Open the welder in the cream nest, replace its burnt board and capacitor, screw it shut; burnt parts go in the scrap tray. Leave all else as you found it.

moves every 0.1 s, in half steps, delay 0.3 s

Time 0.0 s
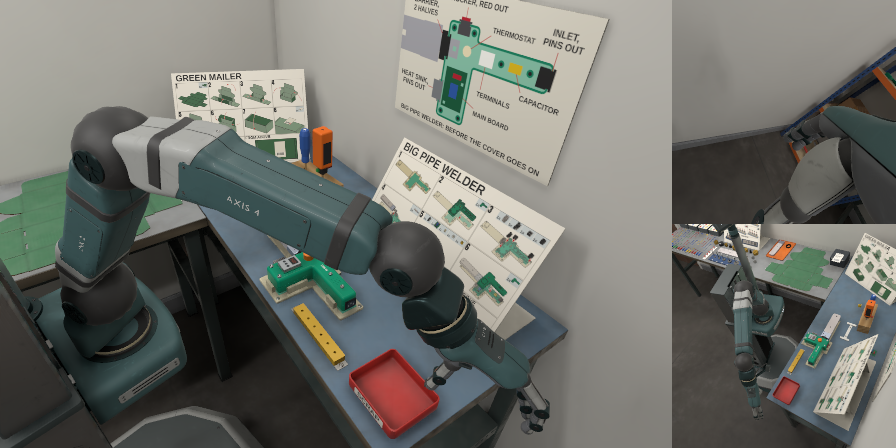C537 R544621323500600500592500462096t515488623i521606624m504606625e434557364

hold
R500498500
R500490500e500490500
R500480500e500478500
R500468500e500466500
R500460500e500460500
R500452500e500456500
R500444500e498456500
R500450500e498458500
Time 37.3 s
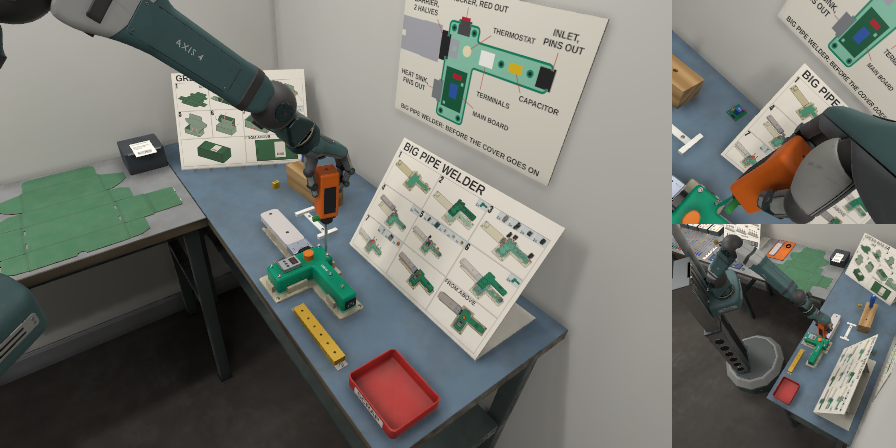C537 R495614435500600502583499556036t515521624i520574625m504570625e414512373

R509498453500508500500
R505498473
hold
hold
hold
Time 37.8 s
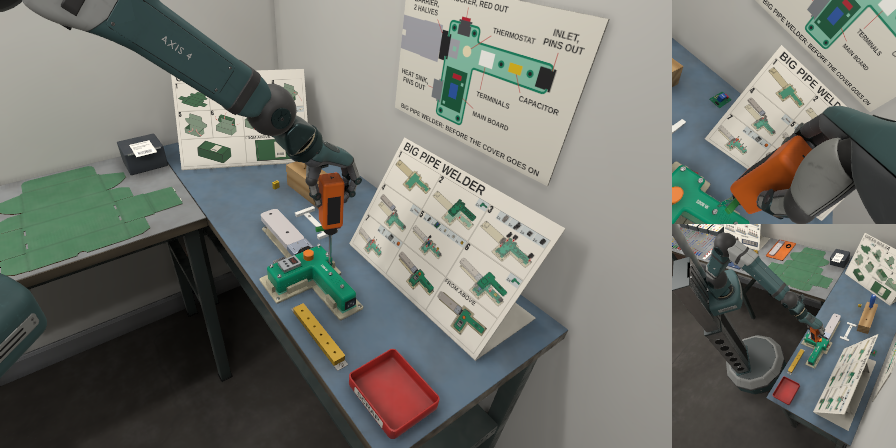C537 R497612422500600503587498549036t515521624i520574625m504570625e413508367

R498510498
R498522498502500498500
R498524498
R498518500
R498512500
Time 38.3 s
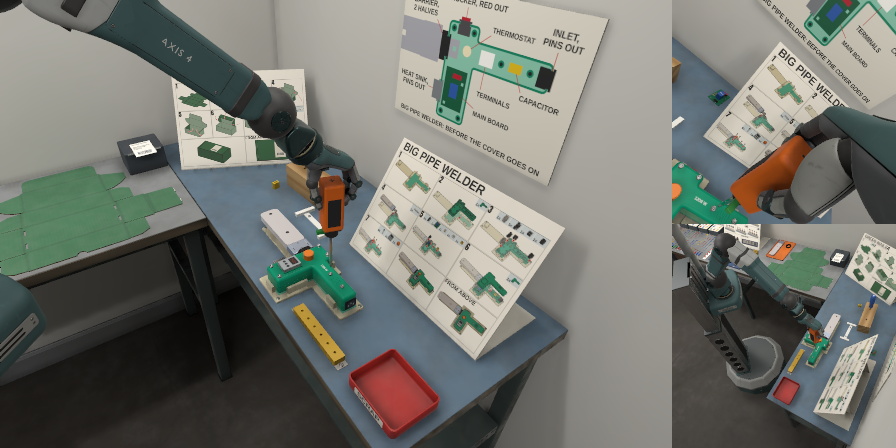C537 R497615422501600503587498549036t515521624i520574625m504570625e413509367

R500512500
Rt503534489i501479494m500485495
hold
hold
hold
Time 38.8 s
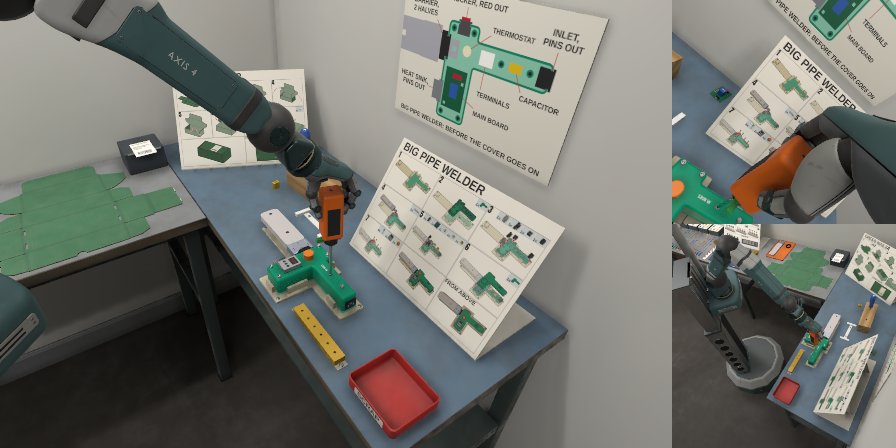C537 R497619422501600503587497549036t515521624i521574625m504570625e415510368

R498506500
R498510500
R496514500
R498514500
hold
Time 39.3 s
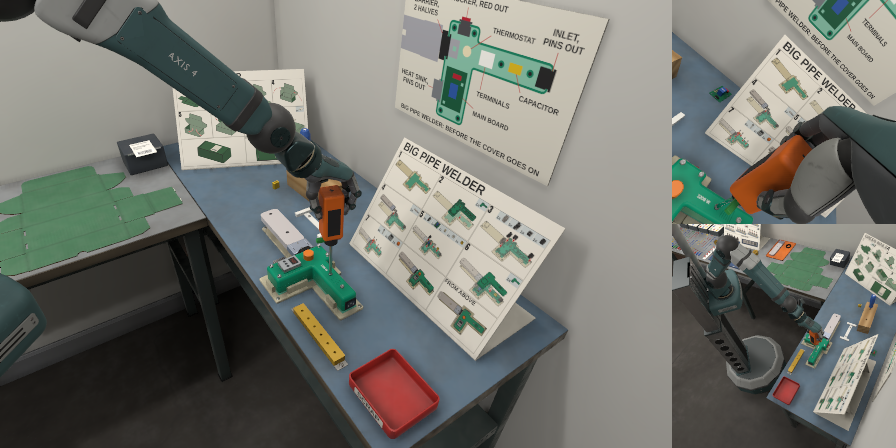C537 R497619422502600503587497549036t515520624i523573625m504570625e415511368

R498514500
hold
hold
Rt505535489i498480495m500486495
R498514500
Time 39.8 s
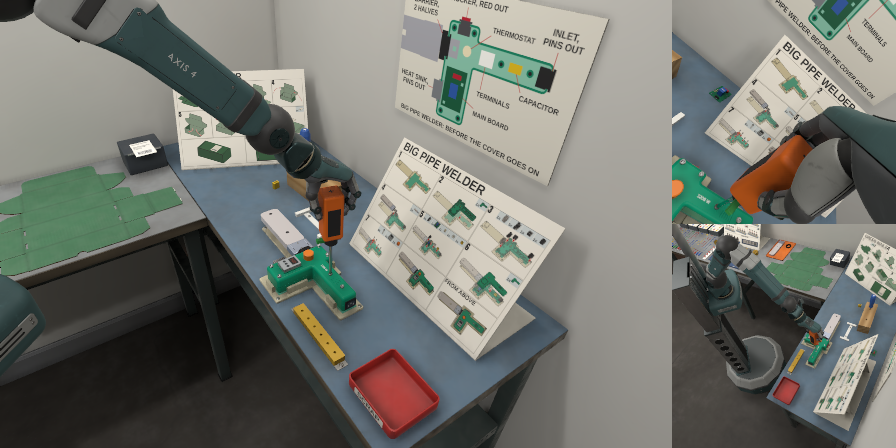C537 R497619422502600503587497549036t514520624i523573625m504570625e415511368

hold
R498514500
hold
hold
R498514500
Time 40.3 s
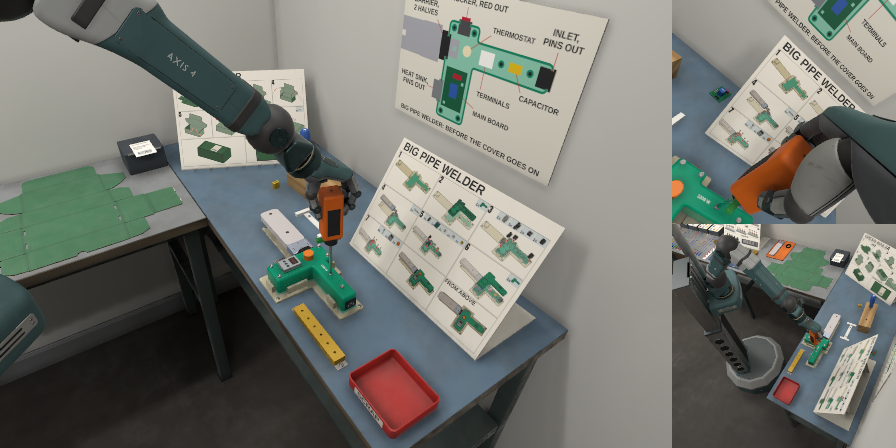C537 R497619422502600503587497549036t515520624i521574625m503570625e415511368

hold
hold
hold
hold
R498514500
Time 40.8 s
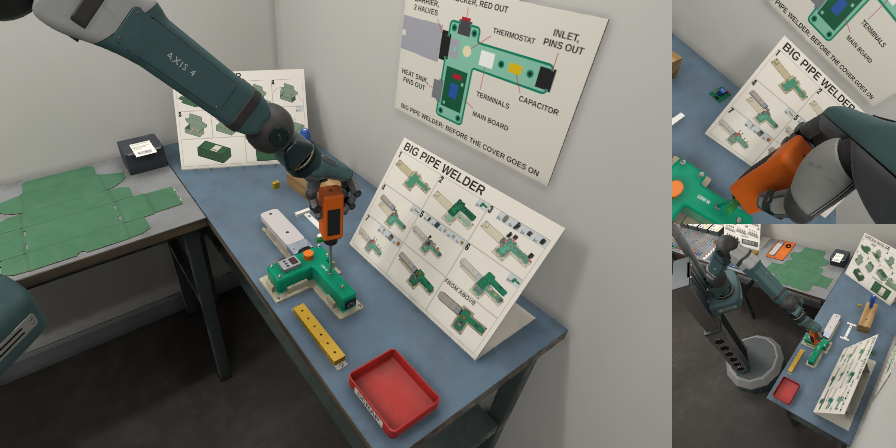C537 R497618422502600503587497549036t515520624i521574625m503570625e415510368

hold
hold
hold
hold
hold
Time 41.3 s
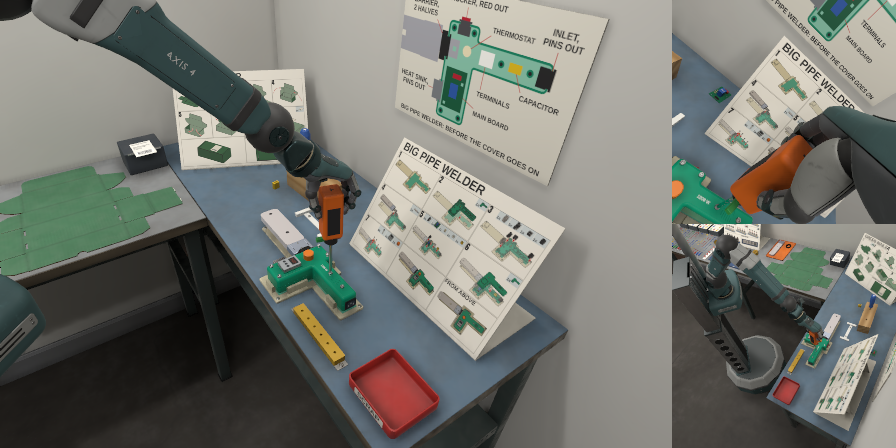C537 R497618422502600503587497549036t515520624i521574625m503570625e415510368

R498514500
hold
hold
hold
hold
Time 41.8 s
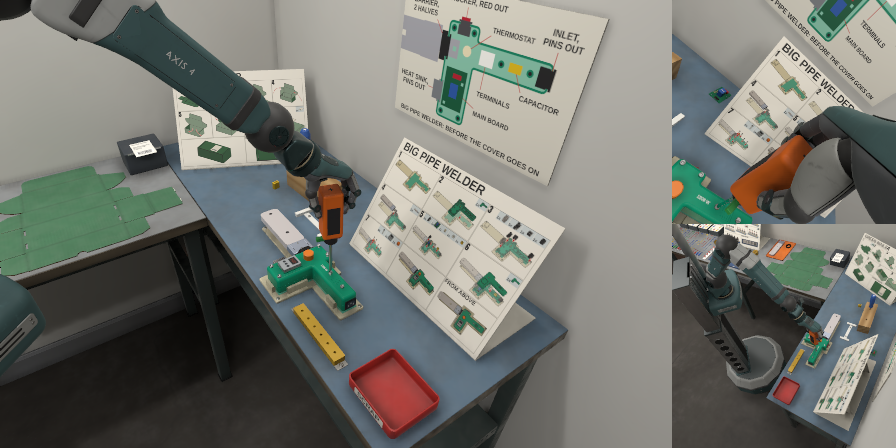C537 R497618422502600503587497549036t515520624i521574625m503570625e415510368

hold
hold
hold
hold
hold
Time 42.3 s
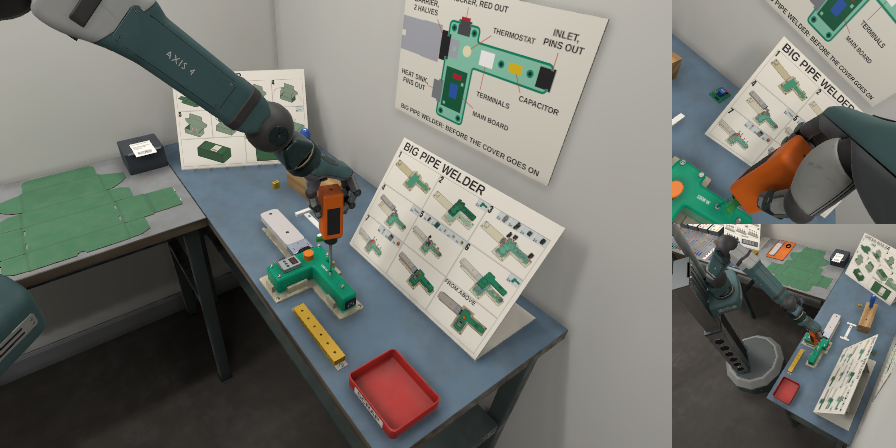C537 R497618422502600503587497549036t515520624i521574625m503570625e415510368

hold
hold
hold
hold
hold
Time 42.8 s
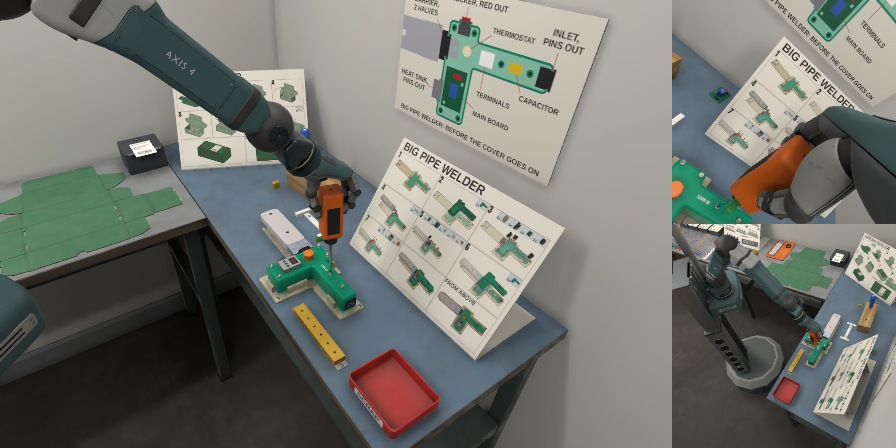C537 R497618422502600503587497549036t515520624i521574625m503570625e415510368

hold
hold
R500508500
R500500500
R500494500
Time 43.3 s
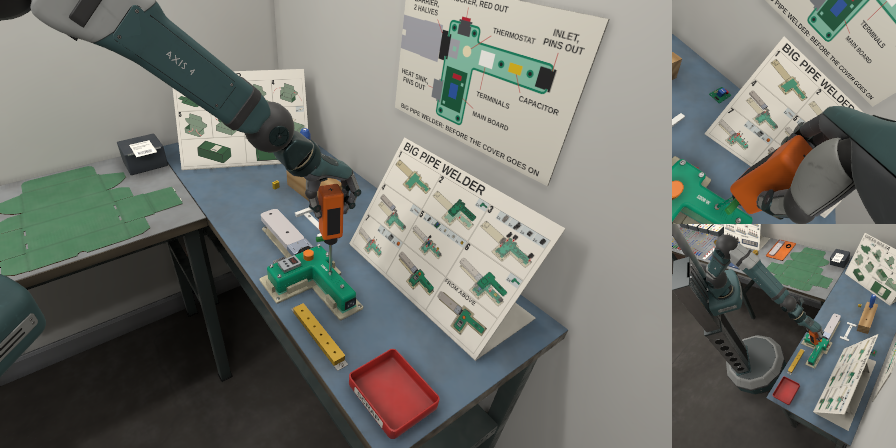C537 R497618422502600503587497549036t515520624i521574625m503570625e415510368

R500490500
R496488498
R494488497
R494492497
hold
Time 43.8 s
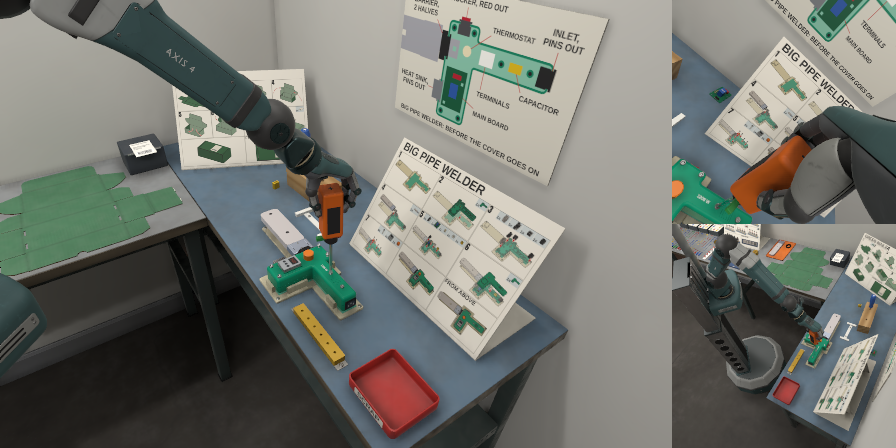C537 R497617422501600503587498549036t515520624i521574625m503570625e414510367

hold
hold
R513486485500504500500
R527474469500508500500
R536478458500510502500
R538490456500510502500
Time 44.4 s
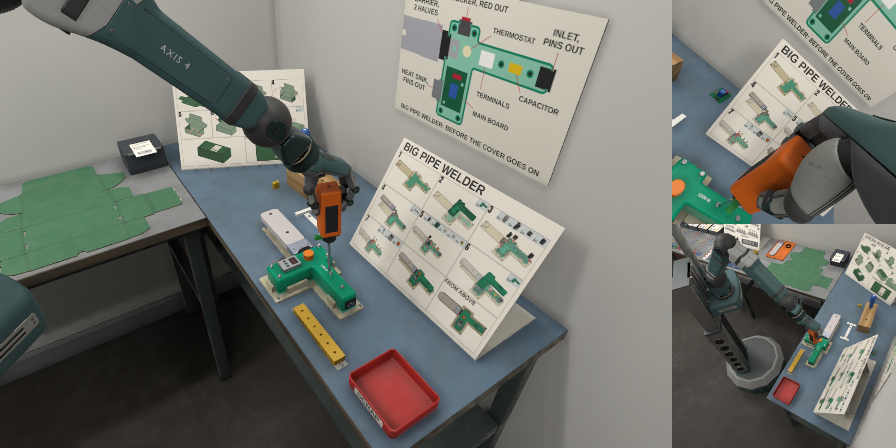C537 R496616421501600503587497549036t515520624i521574625m503570625e413509367

R525498471500506500500
hold
R500498496500500500500
hold
hold
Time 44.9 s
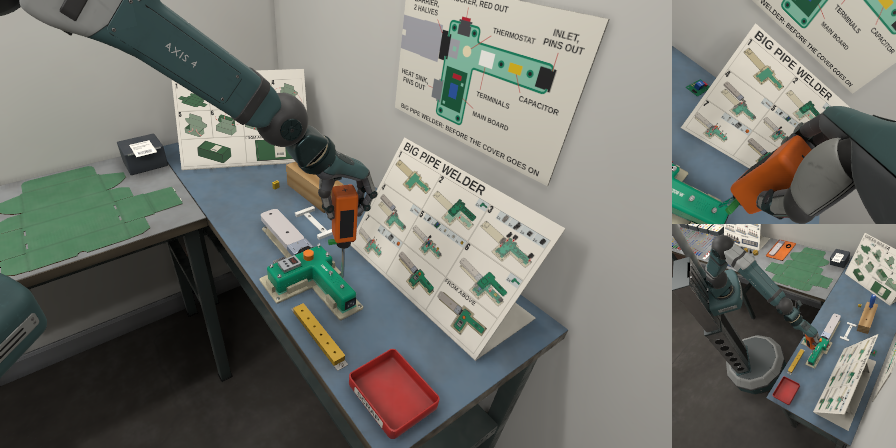C537 R504613412501600503591498542036t515520624i521574625m503570625e415509363

R500510500
R498520500500498500500
R498522500
R498516500
R498514500500500500500
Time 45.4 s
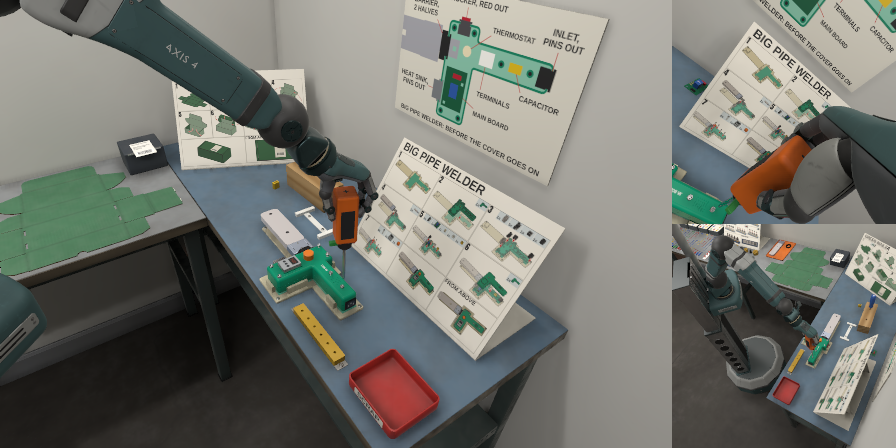C537 R504614412501600503591498542036t515520624i521574625m503570625e416510364

R498512500
R500508500
hold
hold
R498506498
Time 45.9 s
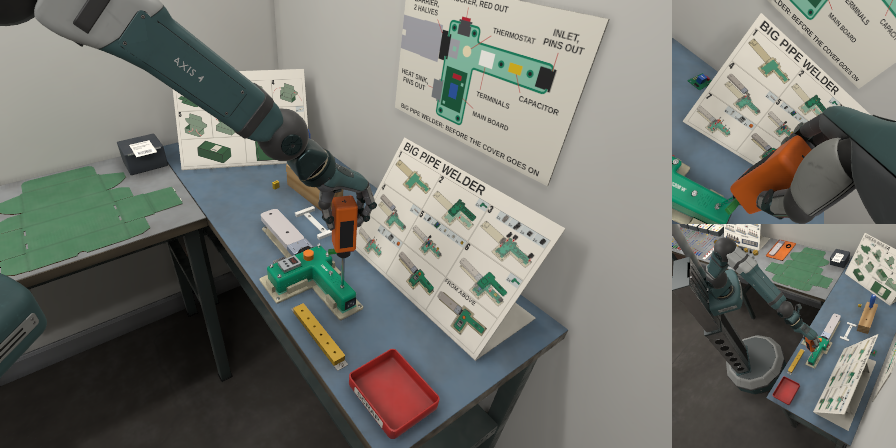C537 R503618412501600502590498543036t515520624i521574625m503570625e417511365

R498510498
R498514498
R498516500i499479494m501486495
hold
hold
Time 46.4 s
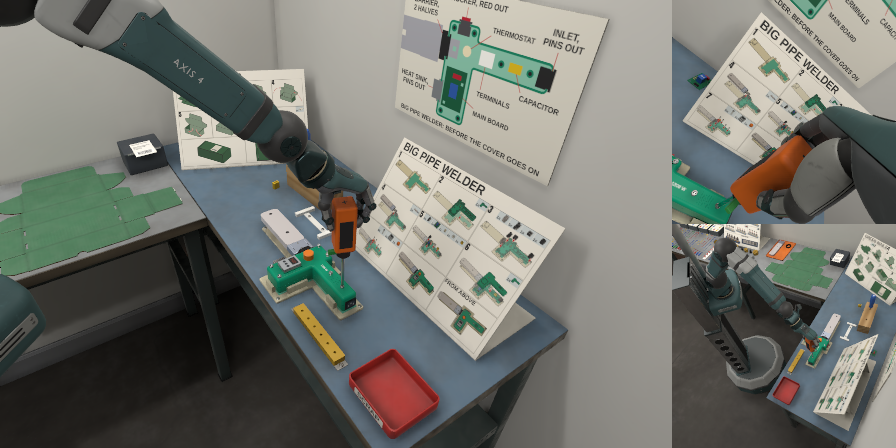C537 R503619412501600502590498543036t515520624i521574625m503570625e417511365

hold
hold
hold
hold
R498514500
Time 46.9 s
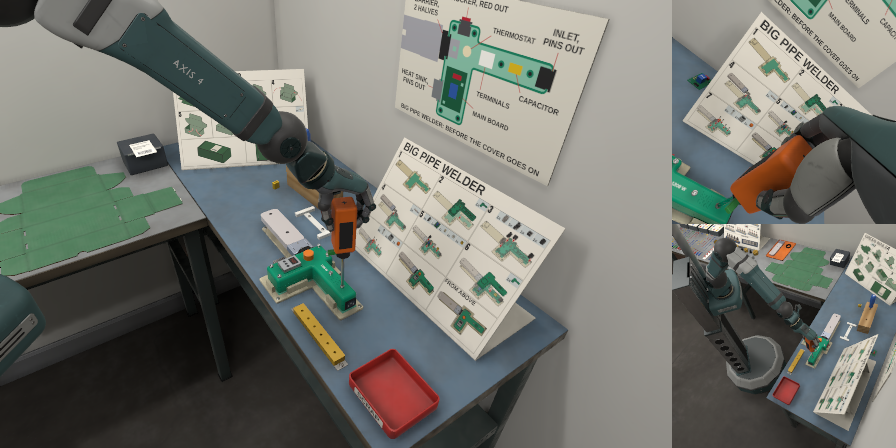C537 R503619412501600503590498543036t516520624i521573625m504570625e417511365

hold
R498514500
hold
hold
R500514500
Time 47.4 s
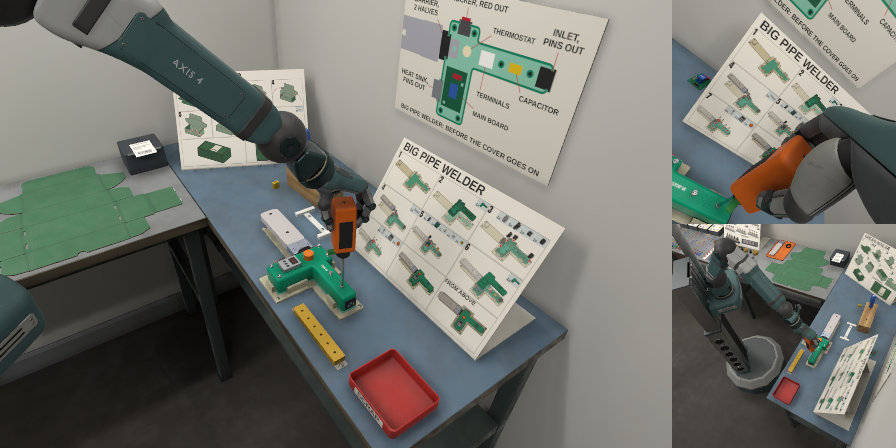C537 R503619412501600503590498543036t516520624i521573625m504570625e417511365

hold
R498514500
hold
hold
hold
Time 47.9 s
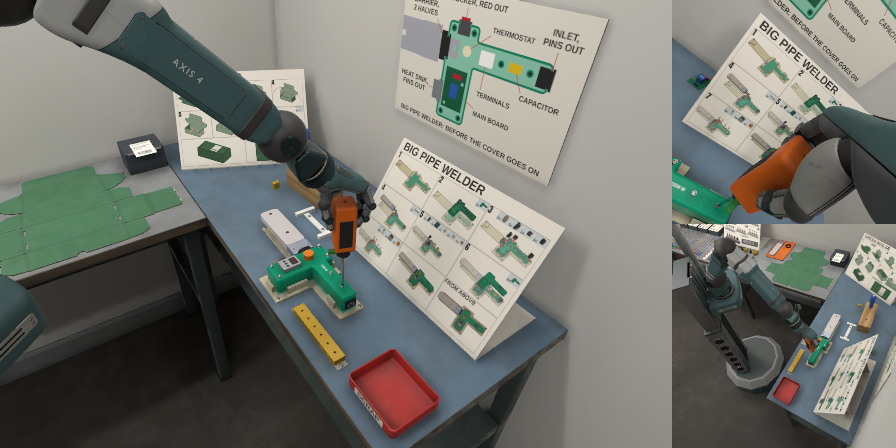C537 R503618412501600503590498543036t516520624i521573625m504570625e417511365

R500514500
hold
hold
R498514500
hold
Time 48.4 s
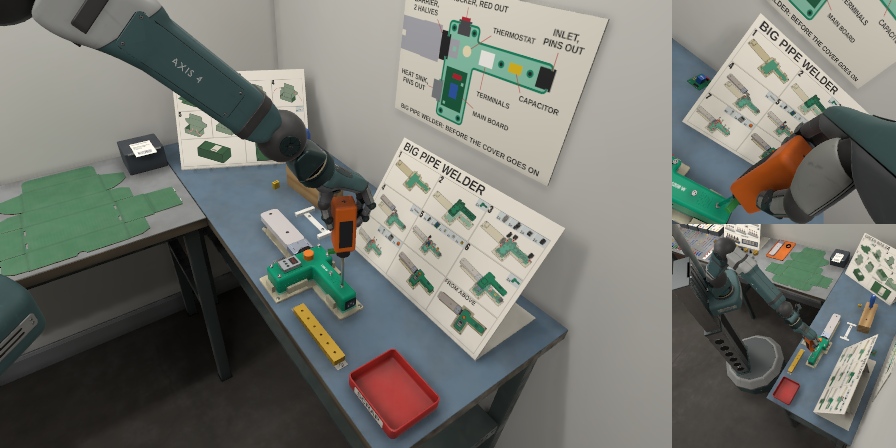C537 R503618412501600503590498543036t516520624i521573625m504570625e417511365

hold
Rt502535488
hold
R498514500
hold
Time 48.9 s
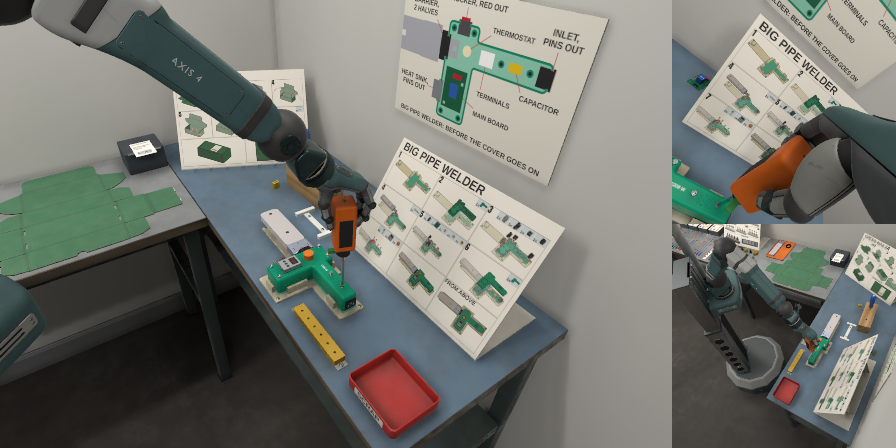C537 R503618412501600503590498543036t515520624i521573625m504570625e417511365

hold
hold
hold
hold
hold
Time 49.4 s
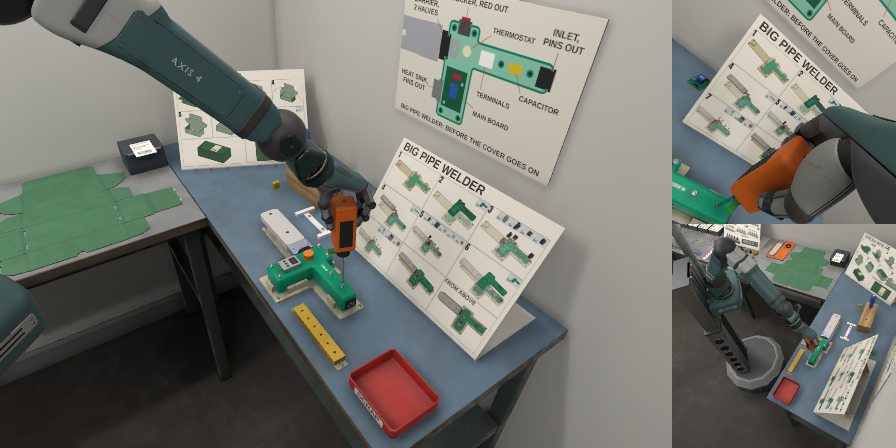C537 R503618412501600503590498543036t514520624i521573625m504570625e417511364

hold
hold
hold
hold
hold
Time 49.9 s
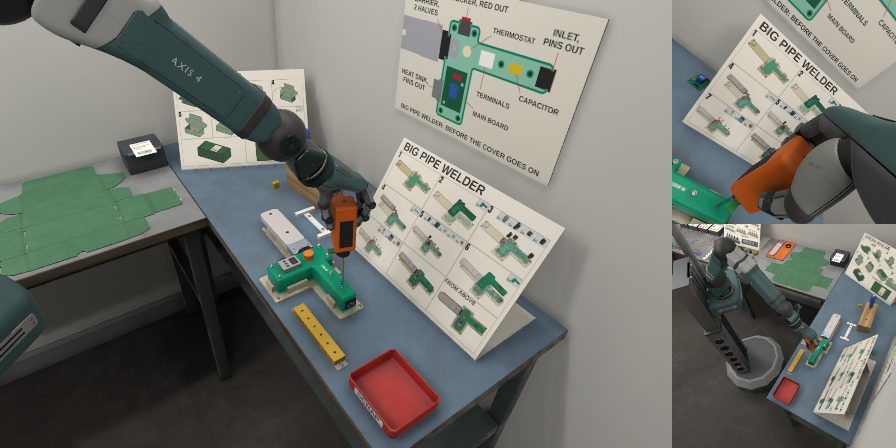C537 R503618412501600503590498543036t514520624i521573625m504570625e417511364

hold
hold
R500508502
R500500502t504535488
R502494502
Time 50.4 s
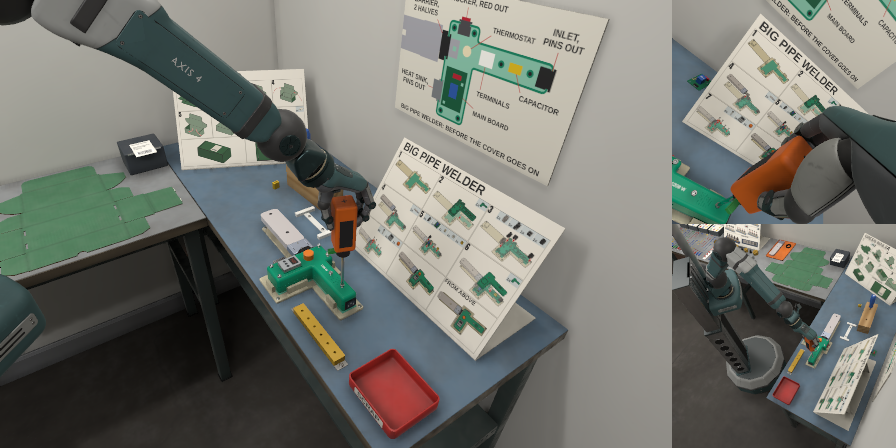C537 R503618412501600503590498543036t514520624i521573625m504570625e417511364

R500490500
R496488498
R492490497
R494492497
hold
